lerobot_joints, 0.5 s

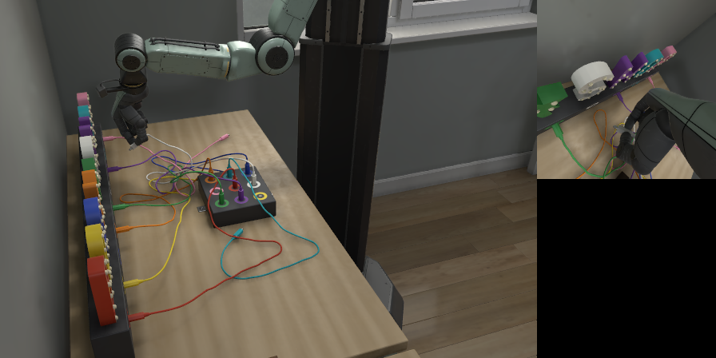R joints 58 20 82 -17 -99 60, 329 -465 165, 12 34 -93, -53 -77 -36, 0, tips 23 42 128, 25 67 131, 8 54 75, -14 52 67. Torso joints 826. Base. Camera 1432 187 840, -82 -22 -53, -26 97 -1
{"j1.pos": 58.5, "j2.pos": 19.7, "j3.pos": 82.1, "j4.pos": -16.8, "j5.pos": -98.6, "j6.pos": 60.4, "grip.pos": 0, "thumb_x.pos": 23.4, "thumb_y.pos": 41.9, "thumb_z.pos": 128.1, "index_x.pos": 24.6, "index_y.pos": 66.9, "index_z.pos": 130.6, "middle_x.pos": 8.2, "middle_y.pos": 54.2, "middle_z.pos": 75.5, "ring_x.pos": -13.7, "ring_y.pos": 52.1, "ring_z.pos": 66.8, "t1.pos": 826.5, "forward.pos": 0.0, "left.pos": 0.0, "turn_left.pos": 0.0}

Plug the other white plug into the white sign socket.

{"j1.pos": 57.1, "j2.pos": 14.4, "j3.pos": 77.6, "j4.pos": -18.0, "j5.pos": -84.2, "j6.pos": 85.3, "grip.pos": 0, "thumb_x.pos": 26.0, "thumb_y.pos": 59.8, "thumb_z.pos": 118.2, "index_x.pos": 28.5, "index_y.pos": 50.1, "index_z.pos": 119.8, "middle_x.pos": 8.2, "middle_y.pos": 54.2, "middle_z.pos": 75.6, "ring_x.pos": -13.7, "ring_y.pos": 52.1, "ring_z.pos": 66.7, "t1.pos": 826.5, "forward.pos": 0.0, "left.pos": 0.0, "turn_left.pos": 0.0}
